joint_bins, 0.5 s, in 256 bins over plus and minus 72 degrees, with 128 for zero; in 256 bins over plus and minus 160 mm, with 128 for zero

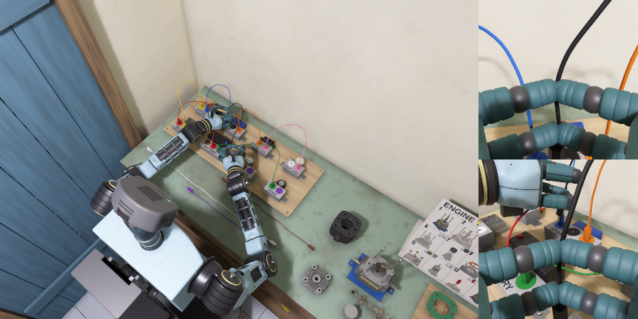R joints 35 7 -56 88 10 -26 113, 574 151 146, 68 71 -20, 72 -69 -1, 0, tips 19 -3 108, 19 7 109, -19 5 110, -19 -4 110. L joints 27 27 -18 83 22 -24 100, 721 270 147, 97 -15 -20, -15 -99 0, 0, tips 19 4 109, 19 -6 110, -19 -5 110, -19 5 110. Torso joints 697. Base. Camera -46 -428 1408, 40 34 -85, 61 -79 -3

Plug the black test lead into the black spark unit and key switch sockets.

128 128 128 127 128 129 128 0 128 128 128 128 128 128 128 128 128 128 128 128 128 127 128 127 128 128 128 0 128 128 128 128 128 128 128 128 128 128 128 128 128 128 128 128
